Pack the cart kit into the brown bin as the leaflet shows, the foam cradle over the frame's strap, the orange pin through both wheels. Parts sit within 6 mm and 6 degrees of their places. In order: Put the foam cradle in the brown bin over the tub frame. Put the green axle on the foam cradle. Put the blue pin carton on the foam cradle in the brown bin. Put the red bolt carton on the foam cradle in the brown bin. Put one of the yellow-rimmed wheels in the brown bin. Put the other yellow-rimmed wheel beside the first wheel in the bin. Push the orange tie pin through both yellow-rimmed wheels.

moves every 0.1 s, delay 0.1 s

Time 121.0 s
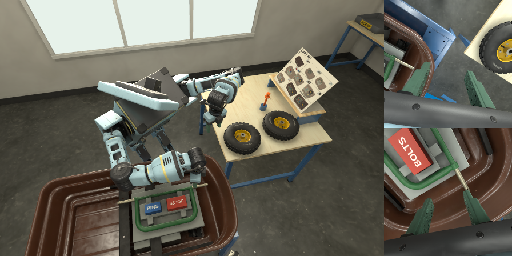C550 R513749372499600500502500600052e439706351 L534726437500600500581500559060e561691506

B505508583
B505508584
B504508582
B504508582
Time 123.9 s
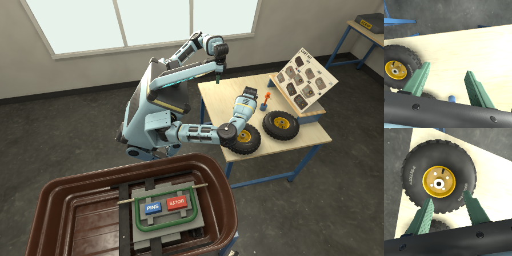C550 R582761476499600500428500570052e544713408 L543726537500600500511500599060e510691604

R514543494e502518499
R513539495500501499500
R511533496
R507525497
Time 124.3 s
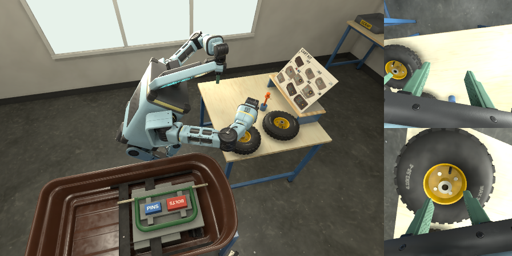C550 R587779474500600500430500571052e545721409 L543726537500600500511500599060e510691604

R505515498
R502507499
hold
R500500500
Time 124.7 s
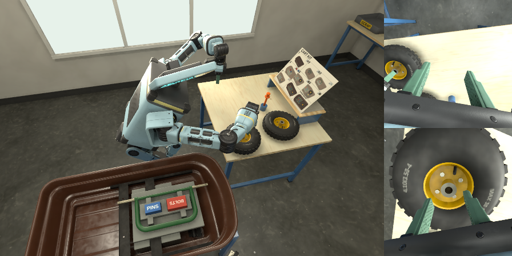C550 R588783473500600500430500571052e545723409 L543726537500600500511500599060e510691604

hold
R500502500500501500500
R500510501501503500500
R500520501501504500500
R500523500500504500500
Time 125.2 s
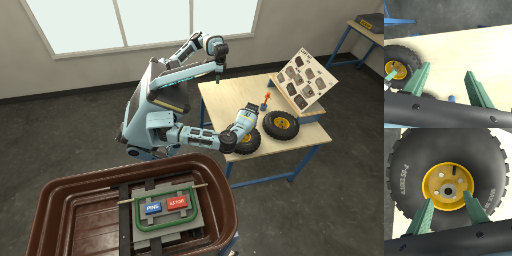C550 R588787473500600501432499573052e545726409 L543726537500600500511500599060e510691604

R500520500500503500500
R500518500e500506501
R500517500
R500515500
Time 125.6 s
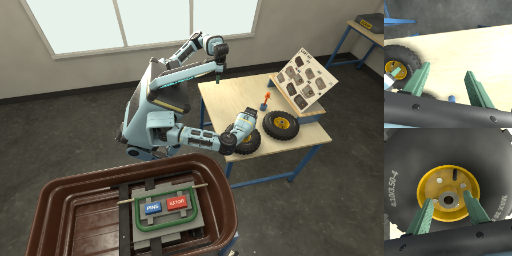C550 R588795473500600501434499575052e545729409 L543726537500600500511500599060e510691604

R500513500
R500507500
hold
R500500500
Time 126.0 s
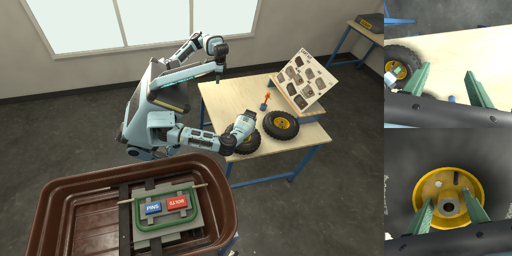C550 R588799474500600501434499575052e545731409 L543726537500600500511500599060e510691604

R500500500500500500460
R500501500500500500460
R500500500500500500460
R500500499499500500467
R500500499500500500500
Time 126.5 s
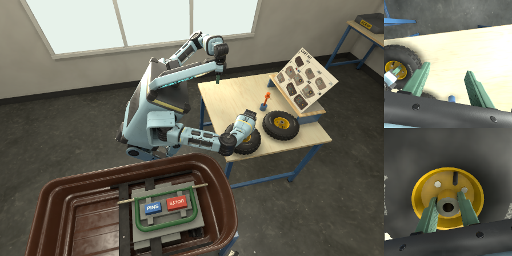C550 R588799474500600500434500575032e545731410 L543726537500600500511500599060e510691604

hold
hold
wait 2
R500488499
R500475499
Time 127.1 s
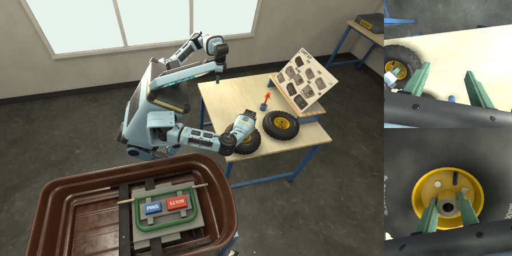C550 R588798473500600500434500575032e545731409 L543726537500600500511500599060e510691604

R501456501
R500442502e500471499
R500439502e499468500
R499442502e498473500
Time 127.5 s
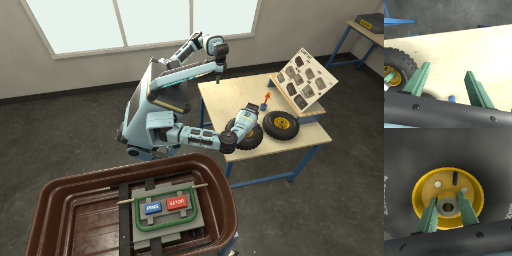C550 R588778473500600500434499575032e545721408 L543726537500600500511500599060e510691604

R495446505e498473502
R490447510e498474506
R485449515500497499500e498475509
R480453519500495500500e497476510
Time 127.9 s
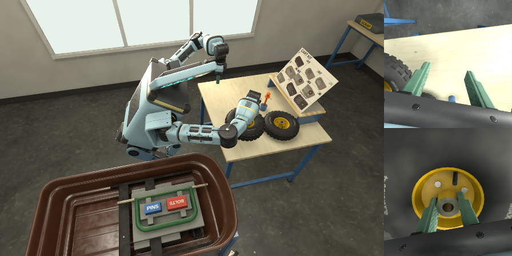C550 R584757477500600500433500574032e544711411 L543726537500600500511500599060e510691604

R477460521500496500500e498480512
R478466521500496500500e498482513
R483476516500497500500e498487510
R489483511e498491506
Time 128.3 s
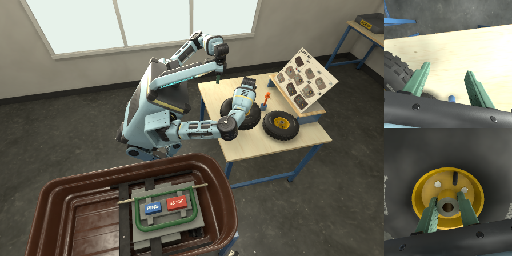C550 R576744485500600500429500570032e544703416 L543726537500600500511500599060e510691604

R494490505500499500500e499496503
R498495501500499500500e499498500
Re499498499
hold
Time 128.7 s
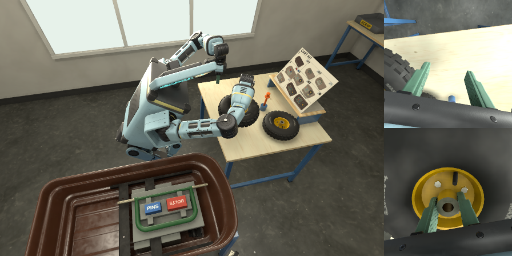C550 R574742487500600500429500570032e544702417 L543726537500600500511500599060e510691604

B499500499
B494498492
B484494478
B472490463
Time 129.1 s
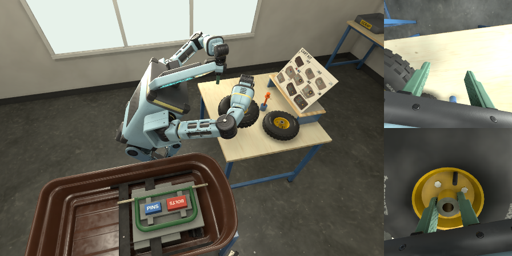C550 R572743482499600500430500572032e539702413 L543727533500600500514501599060e511691600

B460486449
B452484439
B447483433
B445482429
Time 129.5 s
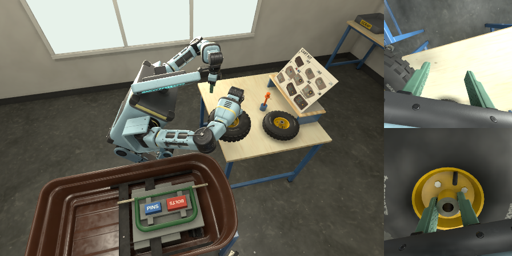C550 R549743450500600500444500583032e504702388 L529726506500600500531500595060e510691578

B445482429
B448484433
B455486441
B463488451
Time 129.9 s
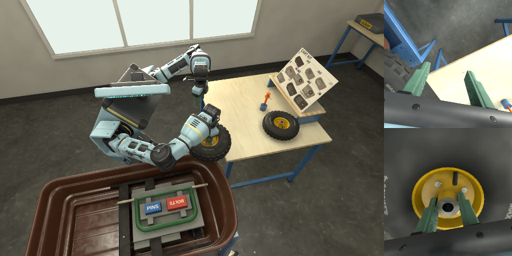C550 R515742421500600500462500593032e460703369 L507726479500600500550500587060e504691554

B473490464
B484494479
B495498491
B500497493
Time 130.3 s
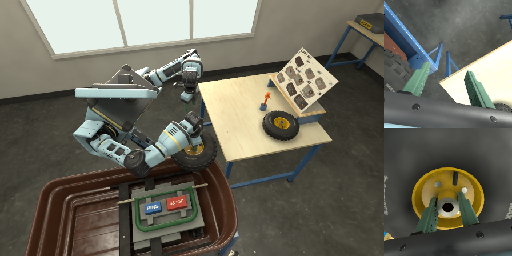C550 R502742411500600500469500595032e443702364 L498726470500600500556500583060e501691545

B499492485
B496486473
B493480463
B491476454
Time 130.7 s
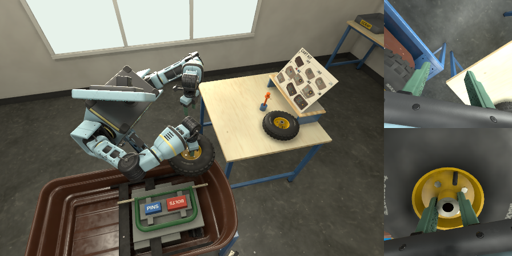C550 R495742399500600500476500597032e431702356 L495726458500600500562500578060e502691532

B490473447
B489470441
B488467436
B487466432
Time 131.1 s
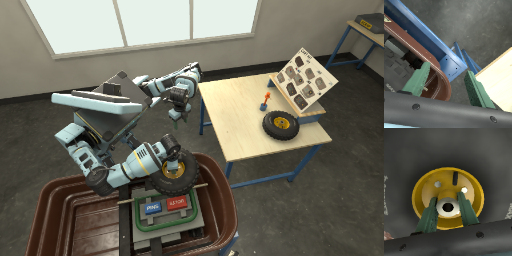C550 R470743371500600500494500600032e400702340 L480726429500600500575500566060e500691501

B487465429
B487465429
B487464429
B487465431
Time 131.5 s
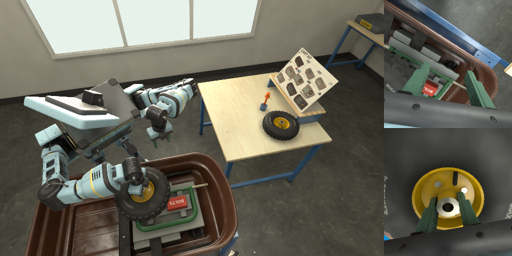C550 R433743344500600500515500599032e358703328 L456726398500600500587500549060e491691464

B488467435
B489470440
B490473446
B492476452
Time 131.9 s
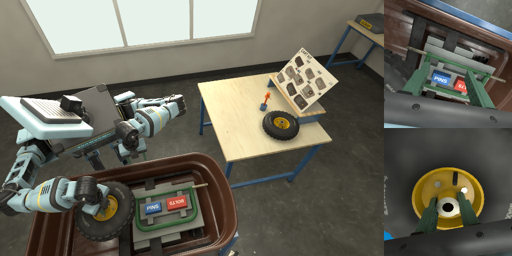C550 R397742327500600500533500594032e321703325 L430726376500600500595500532060e476691434

B494480461
B495485470
B496490480
B498495490
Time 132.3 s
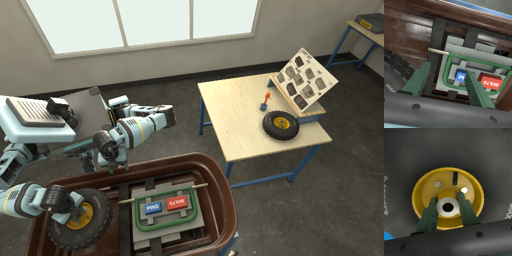C550 R378742321500600500542500591032e302703327 L415726367500600500597500522060e467691420

hold
hold
hold
hold
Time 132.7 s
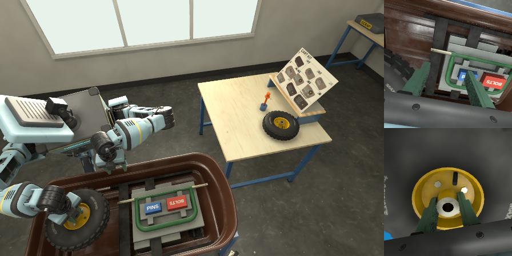C550 R377742321500600500542500591032e301702327 L415726367500600500598500522060e467691420

hold
hold
hold
R500498501
R498507502
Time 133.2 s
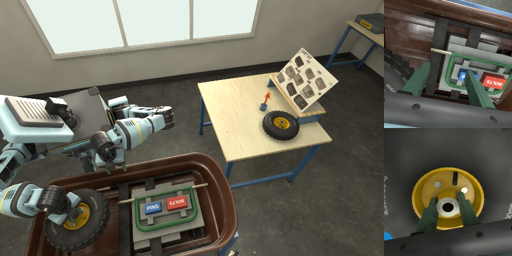C550 R377742321500600500543500591032e301703327 L415726367500600500598500522060e467691420

R497519503
R496533504
R495540505
R494544505e492520495
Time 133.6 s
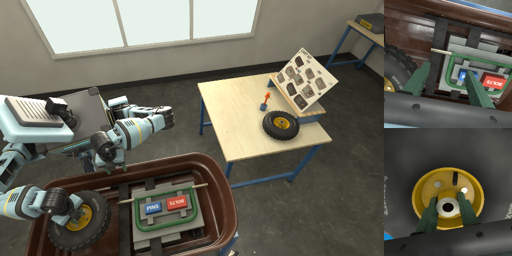C550 R376755322500600500542500591032e298710324 L414726367500600500598500522060e467691420

R495544505e493520496 Le500500500
R495543505e496520497
R496539504e498518498
R497535503e498519498
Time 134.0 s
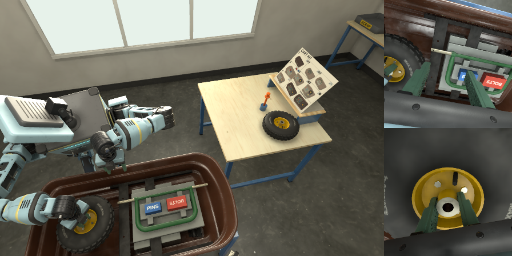C550 R374775324500600500542500591032e295719323 L414726367500600500598500522060e467690420

R498531502e501516499
R499521501
R500512501499500500500
R499506502
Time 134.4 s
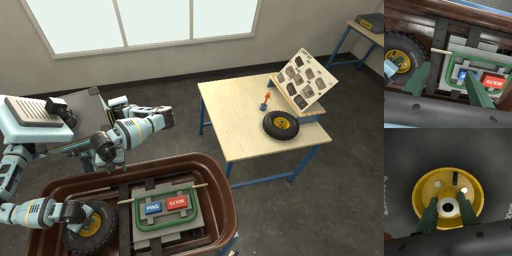C550 R373789324500600500542500591032e296726323 L414726367500600500598500522060e467691420

hold
hold
hold
hold
hold
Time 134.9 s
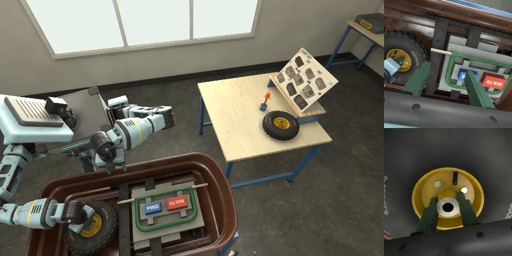C550 R373790325500600500542500591032e296726323 L414726367500600500598500522060e467691420

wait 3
R500505501
R500515501
R500520502
R500518501
R500514501
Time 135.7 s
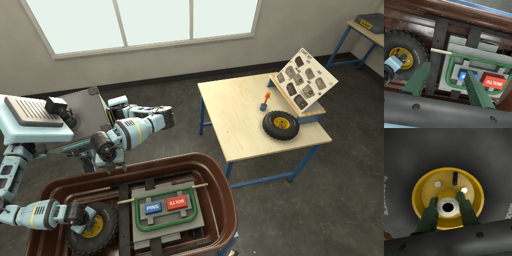C550 R373798325500600500542500591032e296731323 L414726367500600500598500522060e467691420

R500510500
R500507500
R499506500e501503500
R500502500e501501500
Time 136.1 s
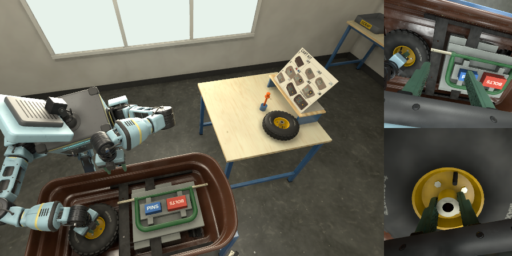C550 R373804325500600500542500591032e297734323 L414726367500600500598500522060e467691420

R500498501e501499500
Re501498500
hold
R500501501500501500516
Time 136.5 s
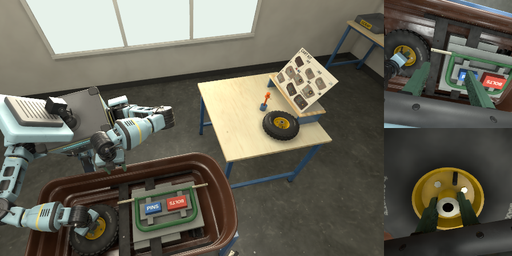C550 R373805325500600500542500591032e297734323 L414726367500600500598500522060e467691420

hold
hold
R499501500
R499499500
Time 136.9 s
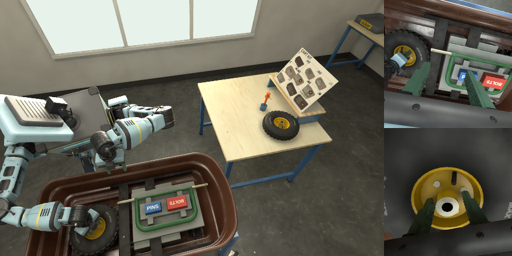C550 R373805325500600500543500590048e297734323 L414726367500600500598500522060e467691420

R499488500
R499476500e498485498 L499500499
R499467498e496480498 L495505490
R496461495500499500504e494479499 L490510480
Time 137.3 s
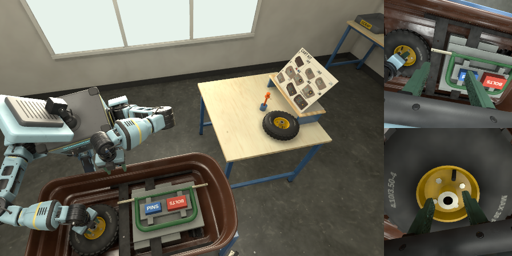C550 R373796325500600499543500590048e296729323 L414727365500600500598500522060e466691418

R492458489e490479499 L485516468
R487460484e486480500 L482520461500499500500
R482462478501499500500e484483500 L480522458
R479462473e479481501 L480521457
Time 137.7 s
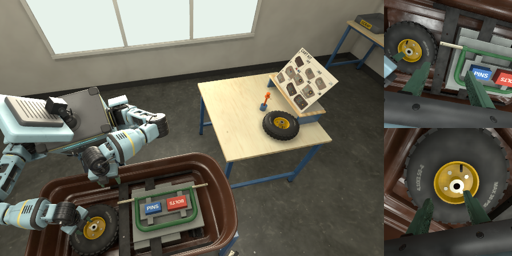C550 R368778318501600500542500591052e290720322 L406734349500600500597500523060e457693405

R476466472 L480524458500499500500
R477463470500499500500 L480520458
R476465471 L481520460
R476466471500499500500 L483518464
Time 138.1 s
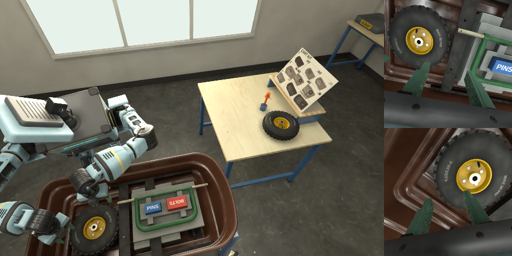C550 R357763305500600500541499591052e282714323 L398744331500600501597500524060e444699392

R478468473500498500500 L487514474499499500500
R481471476 L492509483
R486478483 L497504491
R491486489e498492502
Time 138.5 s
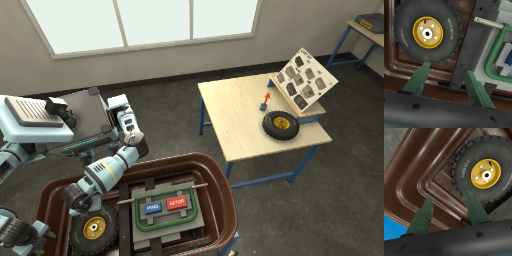C550 R349750295501600501539499592052e279710324 L394749323500600500597500524060e437702387

R495494494e498493502
Re499497501
hold
hold
hold
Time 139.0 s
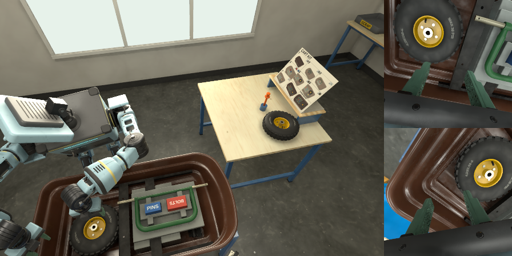C550 R348749293500600500539500592052e278708325 L394749323500600500597500524060e437702387

hold
R501501500
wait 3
B499502503
B497506513
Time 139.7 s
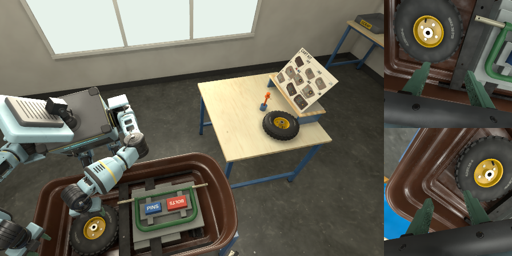C550 R348749293500600500539500592052e279708325 L394749323500600500597500524060e437702387

B493512528
B489518542
B485524553
B482528562
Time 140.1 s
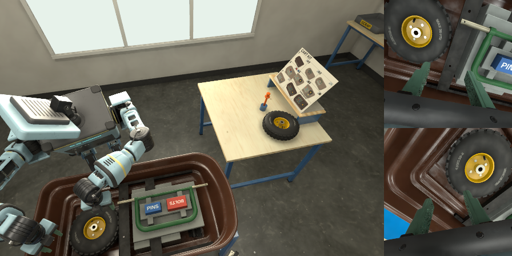C550 R367749301500600501530499595052e298708326 L410749335500600500594500534060e448702406

B481530569
B480532573
B479532573
B480530570
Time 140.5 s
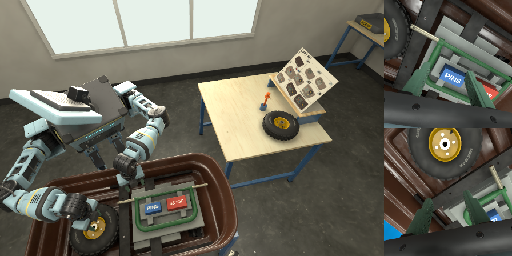C550 R406749324500600501510499600052e334708335 L441749367500600500585500553060e463702445

B482528564
B485524556
B488519545
B491514533
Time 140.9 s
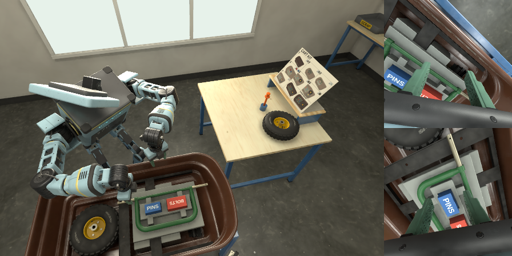C550 R435749352500600500491500600052e360708347 L461749400500600500574500567060e469702478

B495508518
hold
hold
hold
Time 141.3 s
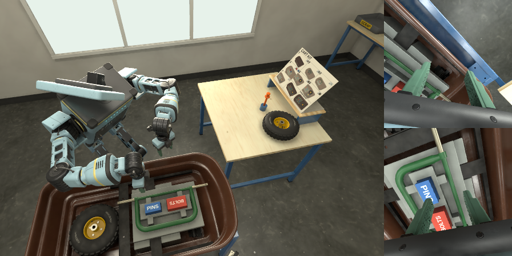C550 R441749359500600500486500599052e365708350 L465749408500600500571500571060e469702484

R500500500
hold
hold
hold
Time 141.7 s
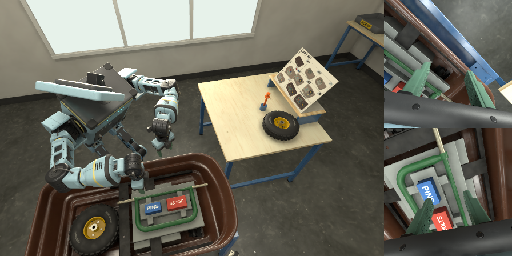C550 R441749359500600500486500599052e365708350 L465749408500600500571500571060e469702484

hold
B503501502
B508504507
B515507513
B522510518
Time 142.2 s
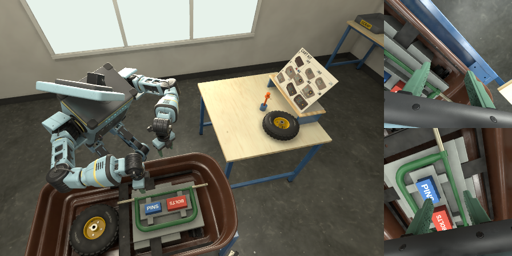C550 R444749359500600500485500599052e371708349 L468748409500600500570500572060e472702486

B528513523
B534516528
B539519532
B544521537
